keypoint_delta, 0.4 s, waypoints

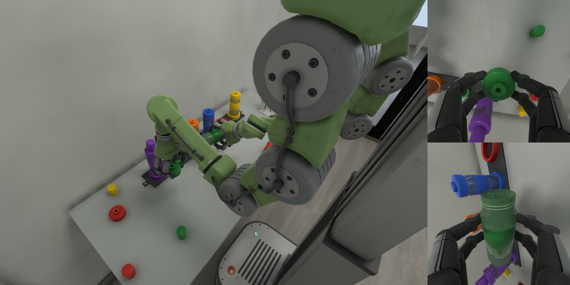R 25 611 691, -51 66 55, 38 75 -54, 50, tips 18 -32 146, 18 33 146, -18 33 146, -18 -33 146. L -134 582 479, 0 100 -1, -48 -1 -87, 39, tips 20 27 146, 18 -28 146, -18 -27 146, -18 27 146. Base. Camera 1507, 2 69 73, 100 -2 0

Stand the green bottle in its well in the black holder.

R463522482460470470480447557t500527491i500460484m500460484r500539484 L493471572515500510485499490t499475490i500538484m500537484r500463484 B500500500
